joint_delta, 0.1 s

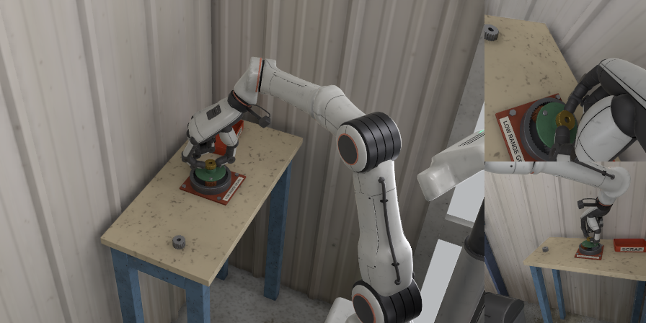R joints 36 17 89 16 78 -109, 598 -231 802, 0 -2 -100, 80 60 -1, 11, tips 25 45 154, 26 90 155, 9 64 89, -15 60 79, -31 59 72. Torso joints 229. Camera 17 874 1880, 31 -70 -65, -91 -42 2

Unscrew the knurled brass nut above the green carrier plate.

R497593370401716270489t501521490i503480490m500500500r500500500l501499501
